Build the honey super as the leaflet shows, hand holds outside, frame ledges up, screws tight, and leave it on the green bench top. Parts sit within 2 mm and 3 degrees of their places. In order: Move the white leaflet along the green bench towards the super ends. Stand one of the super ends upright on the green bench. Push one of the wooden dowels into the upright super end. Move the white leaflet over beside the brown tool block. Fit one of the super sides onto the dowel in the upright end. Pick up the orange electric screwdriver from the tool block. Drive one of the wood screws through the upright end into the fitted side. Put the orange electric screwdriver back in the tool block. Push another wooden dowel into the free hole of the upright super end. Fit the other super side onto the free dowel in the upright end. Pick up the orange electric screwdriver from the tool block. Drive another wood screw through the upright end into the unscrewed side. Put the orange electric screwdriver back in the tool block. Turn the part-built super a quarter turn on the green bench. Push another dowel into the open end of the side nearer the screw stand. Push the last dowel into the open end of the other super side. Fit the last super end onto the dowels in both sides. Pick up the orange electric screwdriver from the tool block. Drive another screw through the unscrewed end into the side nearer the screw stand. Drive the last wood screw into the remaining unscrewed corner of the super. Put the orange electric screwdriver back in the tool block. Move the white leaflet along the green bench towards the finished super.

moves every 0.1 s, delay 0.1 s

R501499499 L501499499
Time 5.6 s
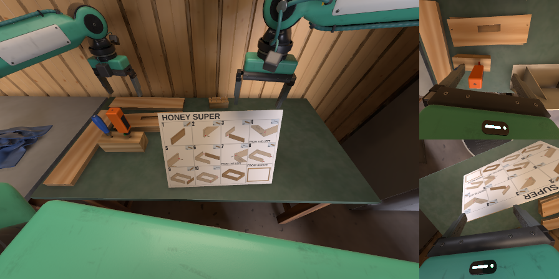C550 R535564338500600500401500514110e613495288 L420575372501600500599499486110e359534301 E509550

E492500
E477500
E464499
E465499
hold
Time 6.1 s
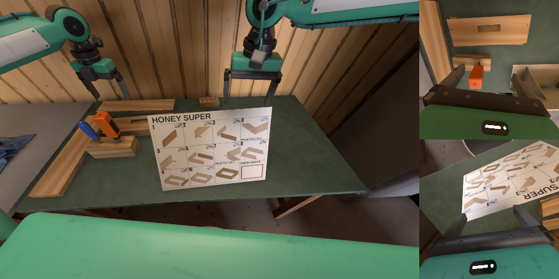C550 R525564341500600500400500505110e607495299 L407575364501600500600499495110e354534288 E503550

hold
hold
hold
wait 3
R501497498 L501496499
R501491498e499493501 L501490499e501491502
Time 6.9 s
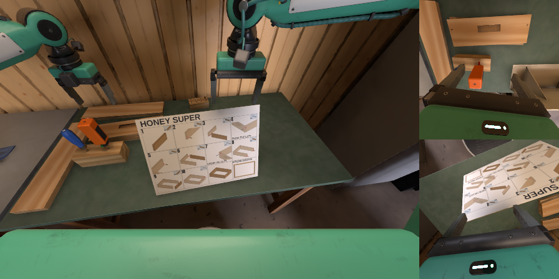C550 R518564342500600500400500499110e603495305 L399575359501600500600499501110e351534279 E500550

R501483499e499485501 L501482498e501483502
R501476499e499480501 L501475498e501479502
R501475498e500480501 L501474498e501479503
R501475499e500479501 L501475499e501478503
R502477499e499479502 L501477499e501478503
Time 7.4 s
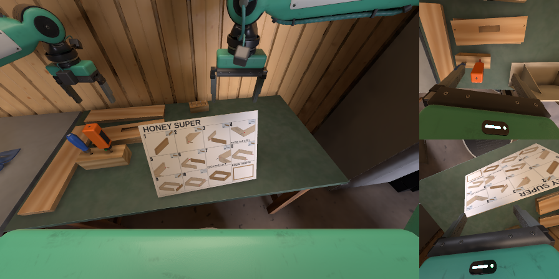C550 R518562342500600500400500499110e603494304 L399574358501600500600499501110e351534279 E500550

R501478499e499479502 L501478499e501478502
R501477499e499479502 L501476499e501477502
R501478499e499479502 L501477499e501477502
R501483499e499481503 L501483499e501479502
R501491499e499489503 L501491499e501487502
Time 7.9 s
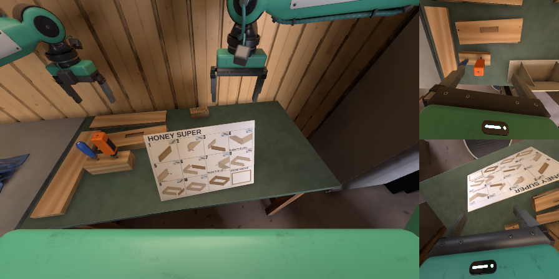C550 R518562342500600500400500499110e603494304 L399574359501600500600499501110e351534279 E500550

Re499497502
hold
hold
hold
R502499498 L502498498
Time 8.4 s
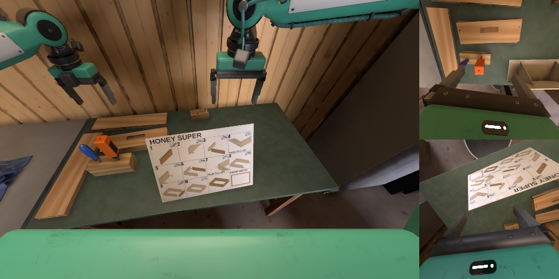C550 R518564342500600500400500499110e603495305 L399575359501600500600499501110e351534279 E500550

E488499
E463495
E429491
E396487
E371483
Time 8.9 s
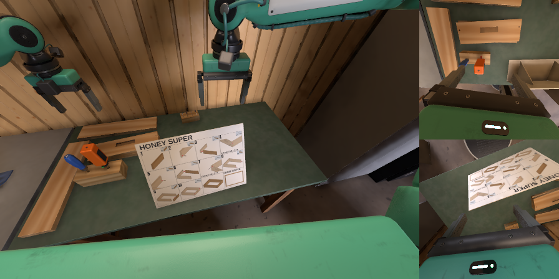C549 R505564343500600500401500487110e593495316 L385576345501600501599499513110e346534260 E493549

E357481
E357481
E370483
E395487
E429491
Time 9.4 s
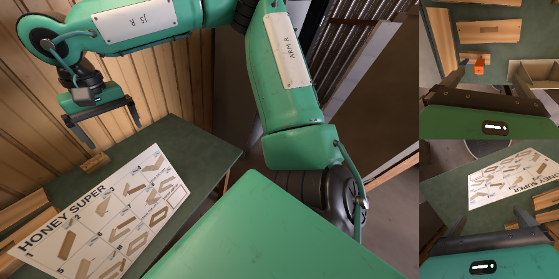C543 R431566318500600500433500426110e515497355 L338577241500600501567499575110e364536151 E452544

hold
hold
hold
hold
hold
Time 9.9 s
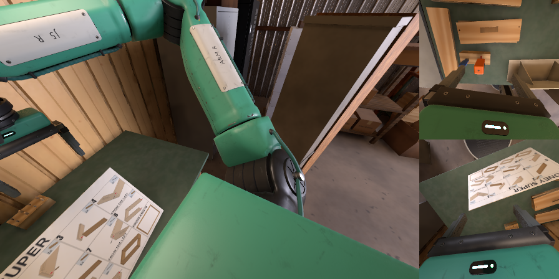C541 R411566298500600500454500411110e484497355 L341578201500600501546499589110e388537120 E438542

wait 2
E509501
E532504
E564509
E598513
E625516
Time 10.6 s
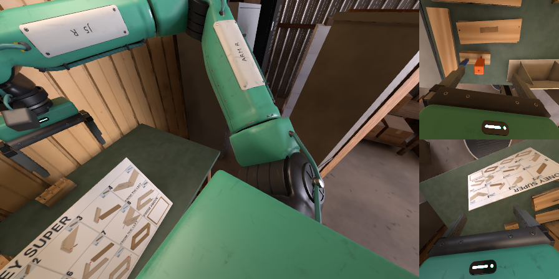C543 R428566315500600500436500423110e511497356 L338577235500600501564499577110e367536147 E450544

E641518
E645519
E635518
E612514
E578510
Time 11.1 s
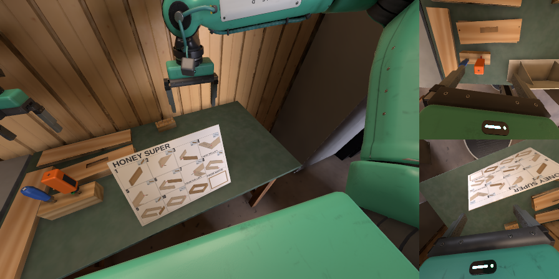C549 R502564343500600500401500484110e591495319 L382576342501600501599499516110e345534256 E491549

hold
hold
hold
hold
hold
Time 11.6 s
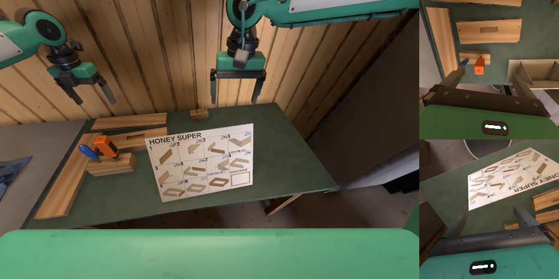C550 R518563342500600500400500499110e603495305 L399575358501600500600499501110e350534279 E500550

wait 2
R517499499 L518501497498507500495
R534499499 L534503496495514499484
R544500499e533508485 L543504496494517498500
R543500499e530508484 L543504496494517498494
R539499498e528509484 L541505495494517497500
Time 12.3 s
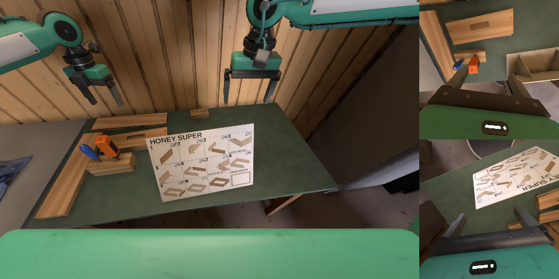C550 R530564342500600500400500499110e613497300 L410577358502600495599497485094e354533286 E500550

R535499498e526511486 L539505495494517497490
R522499499e516507491 L539504495494517496500
R509499499 L540504495494517496494
R501499499 L540505495494516495500
L540505496495516495489e523500525
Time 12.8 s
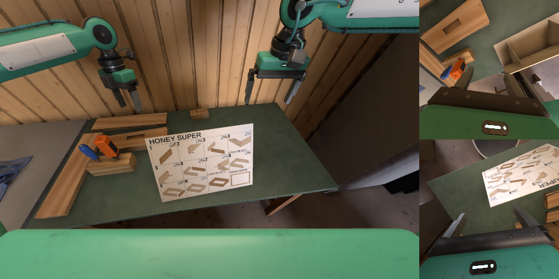C550 R543563342500600500400500499110e623501294 L431579356504598483589489456072e363532298 E500550

L540505496495516495500e525500525
L541504495495517494495e526503525
L541504495495516494500e526505524
L540504495495516493500e528506524
L539504496495516493500e529507523
